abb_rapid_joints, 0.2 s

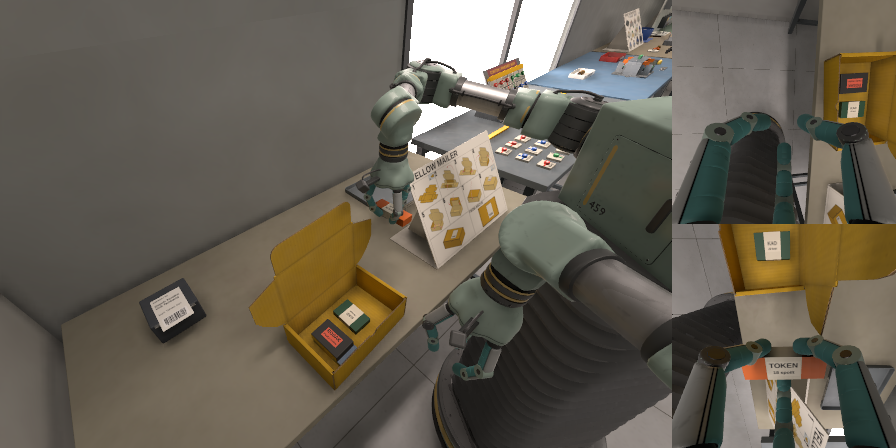R joints 102 43 -93 111 -117 113 -63, 461 -204 256, 0 0 -100, 6 -100 0, 37, tips 0 -25 145, 21 8 144, -27 16 147. L joints 108 35 -104 128 -126 95 39, 444 134 229, 28 1 -96, 87 -42 25, 36, tips 0 26 147, 22 -13 146, -22 -13 146. Torso joints 396. Base. Camera 626 357 703, -5 -77 -64, -99 11 -6
T_ROB_R: MoveAbsJ [102.1,43.5,-92.8,110.6,-117.2,112.6,-63.3], vmax, fine, tool0;
T_ROB_R: g_MoveTo 36.7;
T_ROB_R: Set_thumb [0.0,-25.2,145.5];
T_ROB_R: Set_index [20.6,8.2,144.4];
T_ROB_R: Set_middle [-27.5,15.9,146.9];
T_ROB_L: MoveAbsJ [107.7,35.5,-104.2,127.7,-126.0,95.0,39.5], vmax, fine, tool0;
T_ROB_L: g_MoveTo 35.6;
T_ROB_L: Set_thumb [0.0,26.0,146.6];
T_ROB_L: Set_index [22.3,-12.9,146.5];
T_ROB_L: Set_middle [-22.3,-12.6,146.2];
Set_torso [396.4];
Set_base [0.0,0.0,0.0];

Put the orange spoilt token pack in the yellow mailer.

T_ROB_R: MoveAbsJ [97.5,34.3,-92.6,106.1,-119.2,109.2,-58.5], vmax, fine, tool0;
T_ROB_R: g_MoveTo 21.5;
T_ROB_R: Set_thumb [0.0,-18.4,143.3];
T_ROB_R: Set_index [11.1,6.5,140.6];
T_ROB_R: Set_middle [-10.4,6.2,140.0];
T_ROB_L: g_MoveTo 36.3;
T_ROB_L: Set_thumb [0.0,26.1,146.6];
T_ROB_L: Set_index [22.7,-13.2,146.4];
T_ROB_L: Set_middle [-22.1,-13.4,146.1];
Set_base [0.0,0.1,0.0];
